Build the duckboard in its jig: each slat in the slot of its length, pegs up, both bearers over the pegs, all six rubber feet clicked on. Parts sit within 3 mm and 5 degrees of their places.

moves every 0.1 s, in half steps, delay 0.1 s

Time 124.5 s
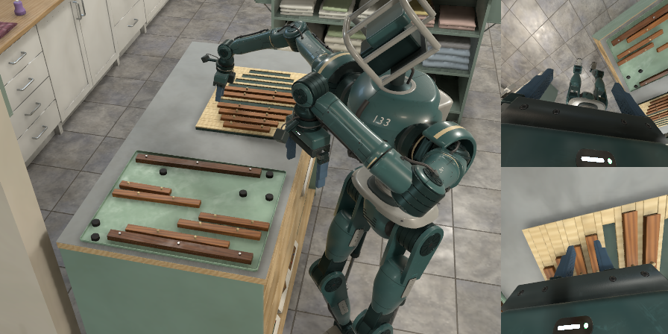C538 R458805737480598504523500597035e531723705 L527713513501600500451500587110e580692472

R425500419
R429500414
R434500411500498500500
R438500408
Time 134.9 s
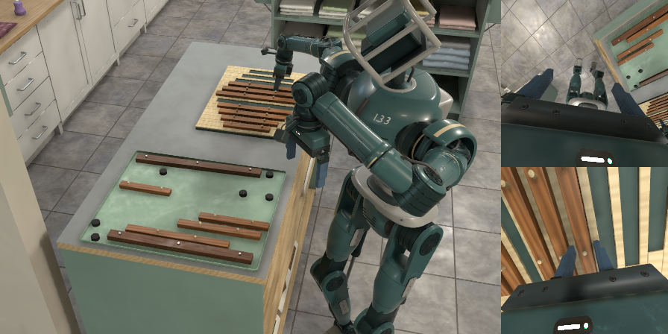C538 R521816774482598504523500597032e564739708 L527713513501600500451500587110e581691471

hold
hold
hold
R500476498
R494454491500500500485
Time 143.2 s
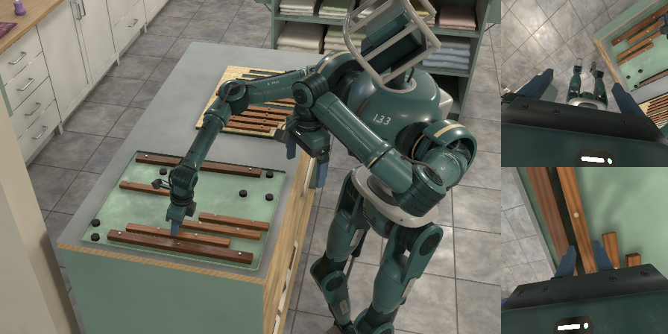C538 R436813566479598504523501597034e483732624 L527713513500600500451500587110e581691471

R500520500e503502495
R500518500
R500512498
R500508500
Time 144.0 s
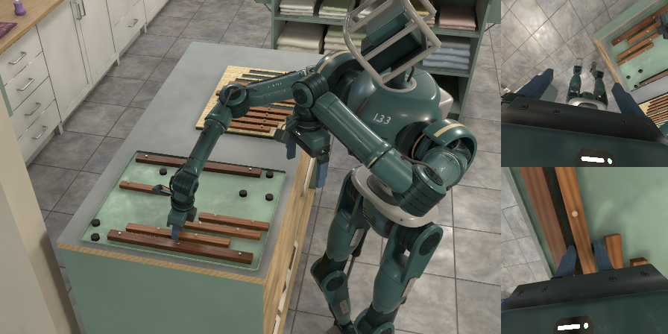C538 R436817566478598504522501597034e483734623 L527713513501600500451500587110e581691471

hold
hold
hold
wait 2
R500476500
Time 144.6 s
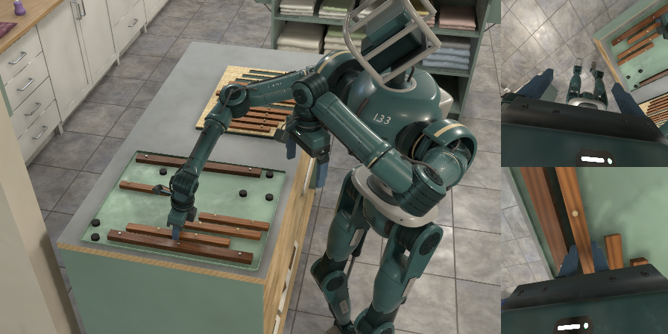C538 R436817566478598504522501597025e483734623 L527713513501600500451500587110e581691471

R502450508
R511438535
R523444567
R531462590
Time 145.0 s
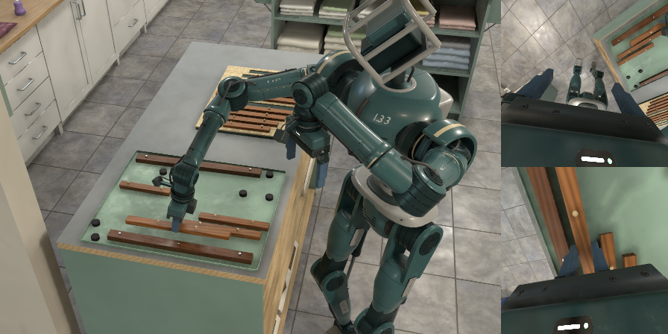C538 R438807571478597504522501597025e482727634 L527713513501600500451500587110e581691471

R536482601e513472610
R539496607e520482606
R539498607e528486603
R540500604
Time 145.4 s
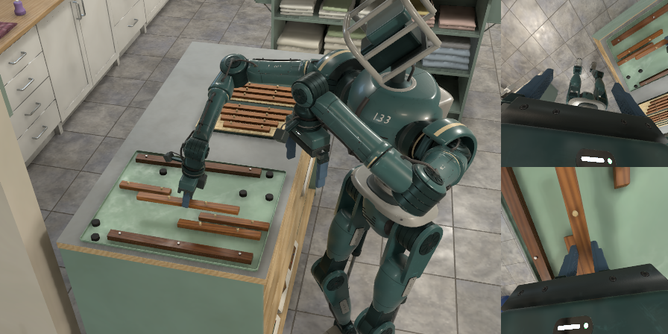C538 R445803593478598504522501597025e485722658 L527714513501600500451500587110e581691471

R538500605
R538500605
R538500605
R538500605
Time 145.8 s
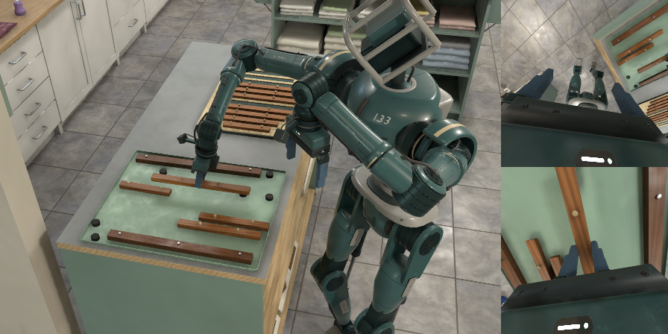C538 R453803616478598504522501597025e497722679 L527713513501600500451500587110e581691471

R536500603
R536500605
R538500605
R538498603
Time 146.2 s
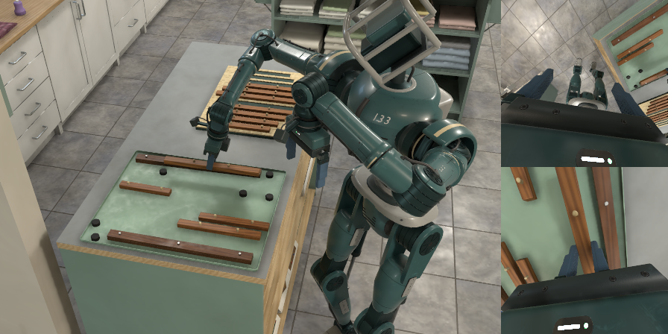C538 R461803639479598504522501597025e515723696 L527713513501600500451500587110e581691471

R538498603500502498500e598504553
R538500603e598510542
R538502601e599508536
R536500603e595502527
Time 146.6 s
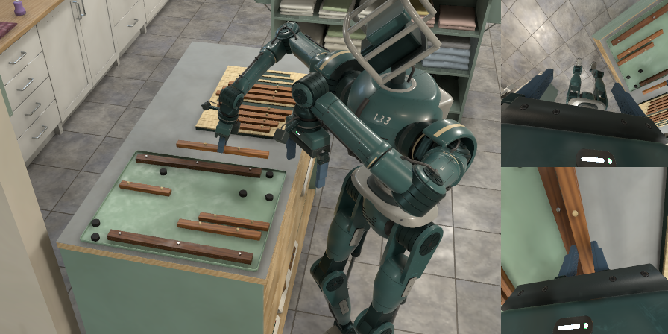C538 R470803661479598504523501597025e536724707 L527713513501600500451500587110e581691471

R536500605e591498519
R536500603e586500512
R538500603
R536498603
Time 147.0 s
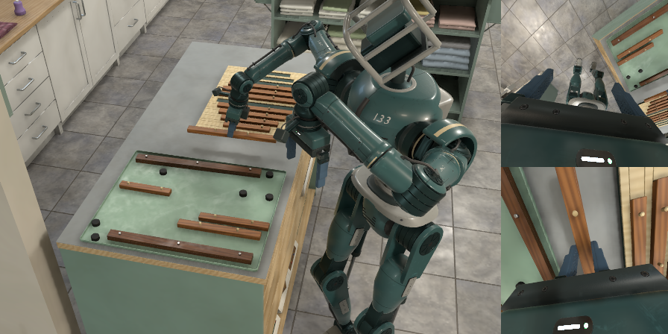C538 R478804684479598504523501597025e555724710 L527713513501600500451500587110e581691471

R536498605
R536500603e550498496
R538500605e546504495
R538500603e536504495
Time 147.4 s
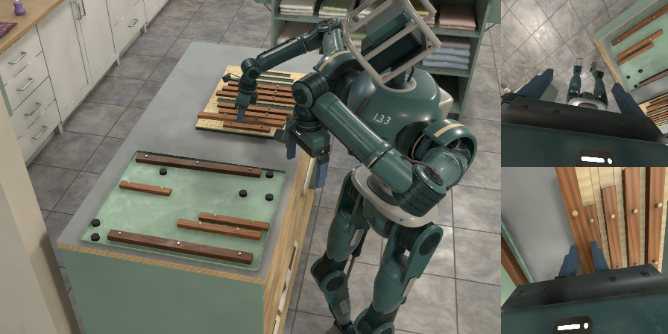C538 R486804707480598504523501597025e568723710 L527713513501600500451500587110e581691471

R536500603e530502496
R536500603502500500500e522506496
R536500603e512512498
R533508598e506516497
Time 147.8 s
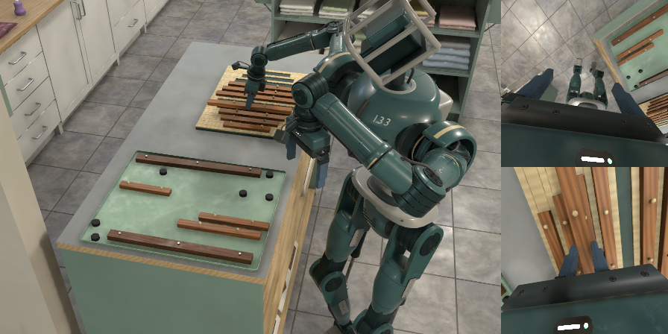C538 R494804730480598504523500597025e573724709 L527713513500600500451500587110e581691471

R531520588
R522530561
R510534531
R502520510
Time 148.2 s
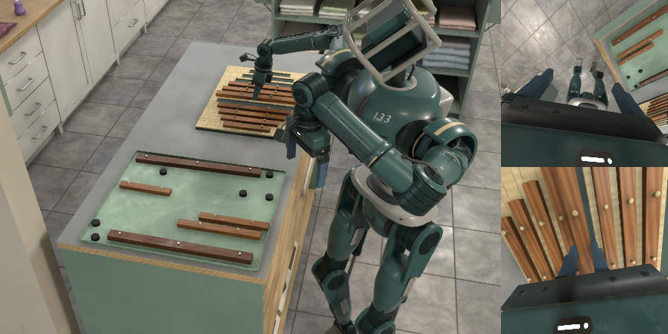C538 R500809746480598504523500597025e571729709 L527713513501600500451500587110e581690471

R500506502
hold
hold
hold
R502512502509500494500e498502502 Le499508504
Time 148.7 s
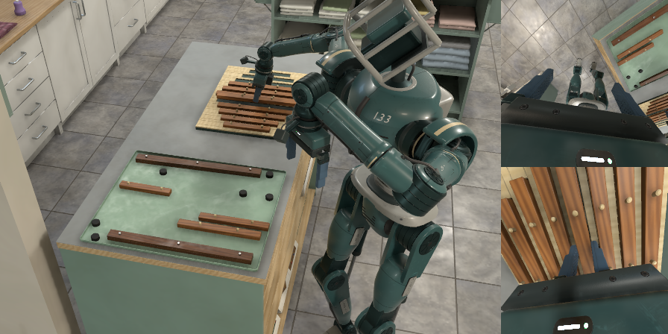C538 R500811747480598505523500597025e571729709 L527713513501600500451500587110e581690471

R505522503519500490500
R502520502517500493500
R500512500509500496500
R496508501
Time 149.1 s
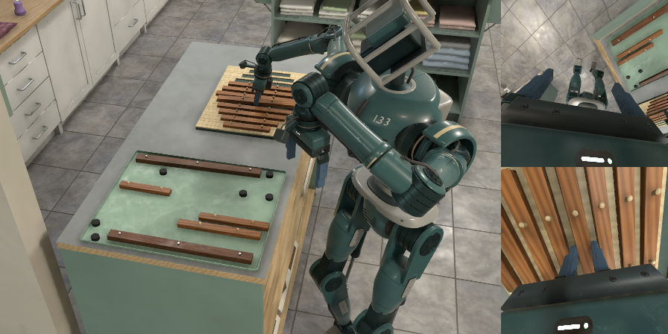C538 R500814747484598515523489597025e570729709 L527713513500600500451500587110e580691472

R492504502
R490506502500500502500
R496506501501500504500
R497504494
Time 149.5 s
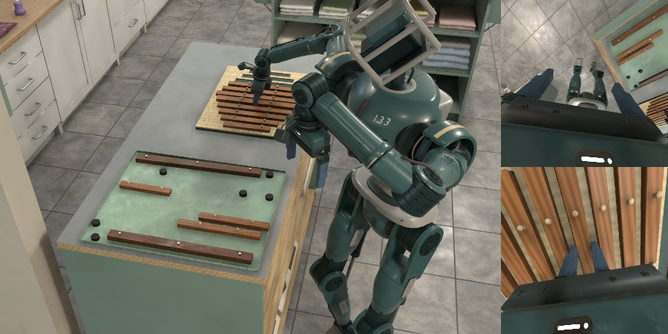C538 R499815747484597516523487596025e569729709 L527713513500600500451500587110e580691472

R498504488496500503500
R503506495485500505500
R506506499475500507500
R504506499483500505500
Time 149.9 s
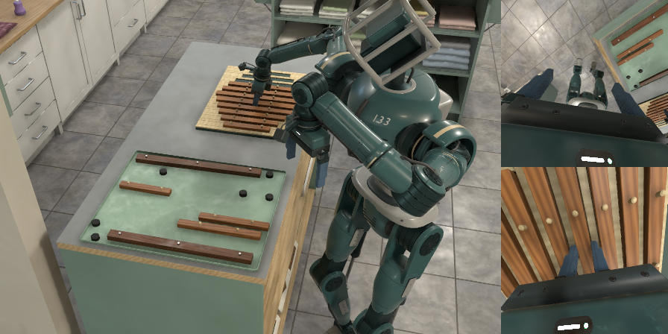C538 R499816747482598510523495597025e569732709 L527713513501600500451500587110e580691472

hold
hold
R502502498500500500515
R500500498500500500507
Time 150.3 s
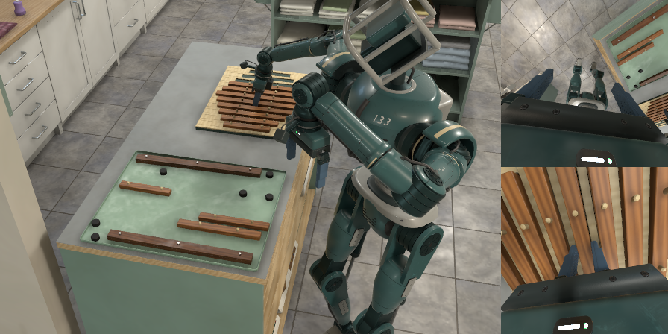C538 R499816747480598505523500597025e569732709 L527713513501600500451500587110e580691472

hold
hold
hold
hold
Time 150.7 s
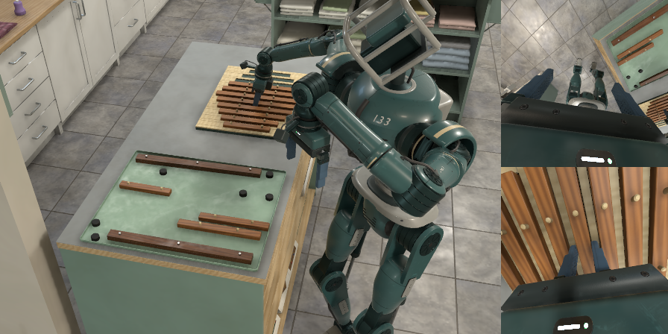C538 R499816746480598505523499597032e569732709 L527713513501600500451500587110e581691472

hold
hold
R500476500
R495452493
R477448466500500500503
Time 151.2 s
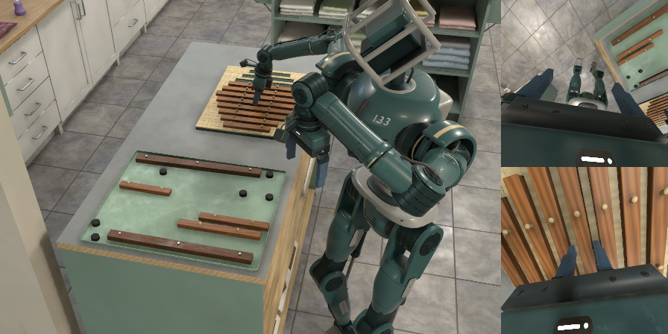C538 R499811746480598505523500597032e571730709 L527713513501600500451500587110e580691472

R456458439
R442474421500500502500
R437488414501502504500
R436496412e468496504
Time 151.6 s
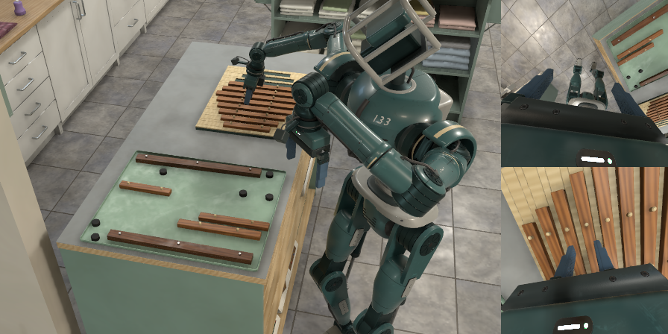C538 R488804730479597506524499597035e567724710 L527713513501600500451500587110e580691472

R436500410499500504500e460502504
R436500412e456500502
R436500412501500504500e443498501
R436500412e436504498
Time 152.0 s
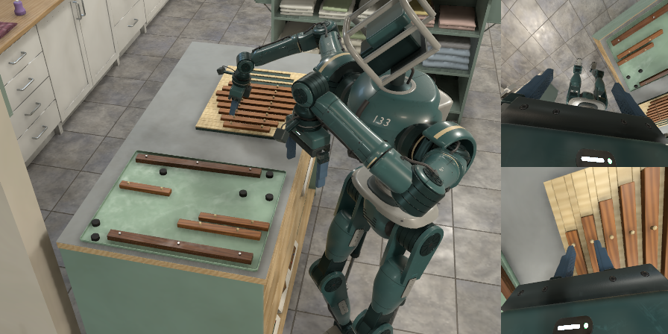C538 R474804711476597506524500597035e557725710 L527713513500600500451500587110e580691472

R436500412501500504500e436502496
R436500412e429504491
R436500412499500504500
R436498412
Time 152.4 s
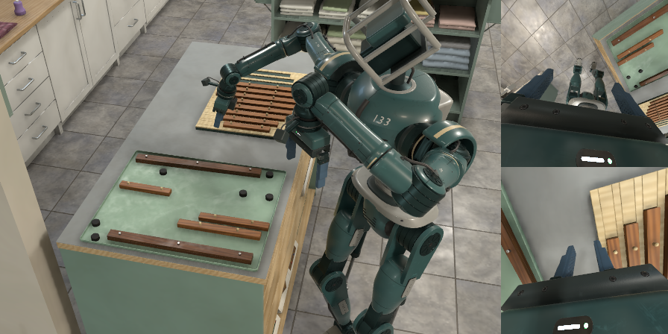C538 R460804692473596506524500597035e541725708 L527713513500600500451500587110e581691472

R436500412501500504500
R436500412
R436500412501500504500
R436500412501500504500
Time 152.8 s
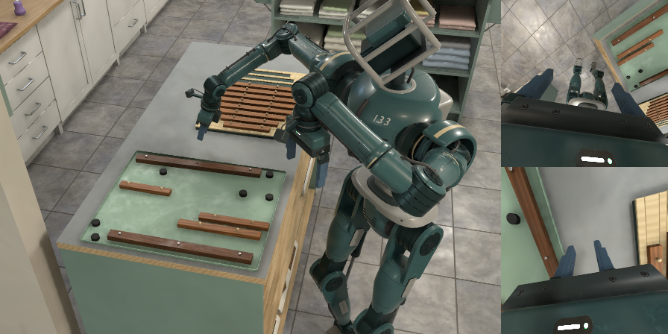C538 R446804672471595507524500597035e523724701 L527713513501600500451500587110e581691472

R436500412501502504500
R436500412
R436498412501500504500
R437498414e428496432
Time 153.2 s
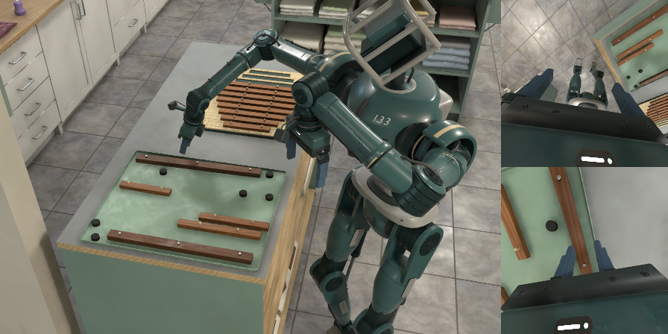C538 R432804653469595508525500597035e505723689 L527713513500600500451500587110e581691472

R437500414501500504500e431494426
R434500413499500506500e438498420
R436500412
R439502414500500502500
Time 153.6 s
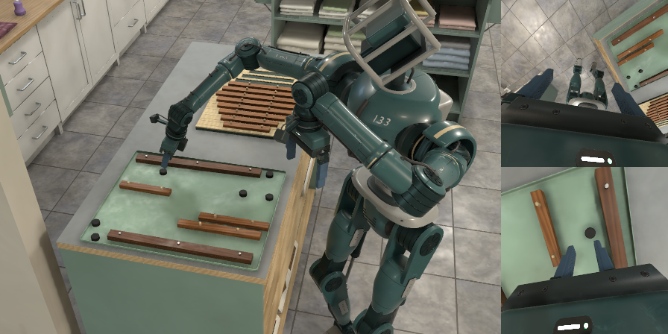C538 R418804634466594508525501597035e491723671 L527713513501600500451500587110e580691472

R445506423500500502500
R461514444
R478522470500500502500
R490516488
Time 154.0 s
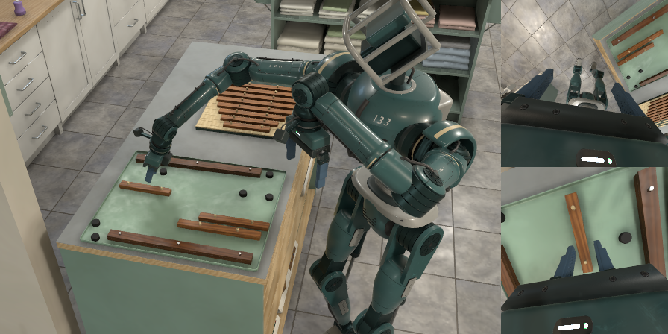C538 R409806621466594508526501597035e485727656 L527713513501600500451500587110e580691472

hold
hold
hold
hold
R504510497
